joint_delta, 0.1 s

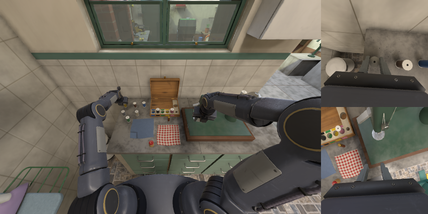R joints -44 14 -47 114 -19 41 25, 435 -254 210, 25 -7 -97, -26 -96 0, 35. L joints 11 70 0 41 -18 37 -7, 772 302 44, 50 -2 -87, -4 -100 0, 28. Torso joints 586. Base. Camera 54 -3 740, 69 -3 -73, -4 -100 0

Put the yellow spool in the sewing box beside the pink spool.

L497489500507500505501472 B500500500
